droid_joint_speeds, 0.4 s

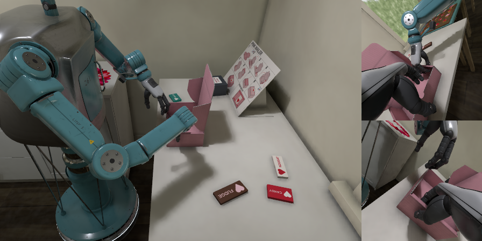R joints 47 26 -52 87 75 -68 -50, 464 -64 803, 0 5 -100, 3 100 5, 3, tips 16 39 124, 22 56 125, 4 57 125. L joints 33 24 -51 133 20 -92 31, 372 40 884, 0 -1 -100, -82 58 -1, 66, tips 15 -6 124, 21 -87 125, 4 -88 125. Torso joints 295. Base. Camera 418 -768 1446, 6 79 -61, 100 -6 2

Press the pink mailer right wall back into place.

[0.19, -0.34, -0.04, -0.46, -0.09, 0.06, -0.01, 1.00, 0.000, 0.000, 0.000, 0.000, 0.000, 0.000, 0.000, 0.000, 0.000, -0.05, 0.01, 0.03, 0.14, -0.13, -0.17, 0.17, 0.31, 0.000, 0.000, 0.000, 0.000, 0.000, 0.000, 0.000, 0.000, 0.000, 0.000, 0.000, 0.000, 0.000]
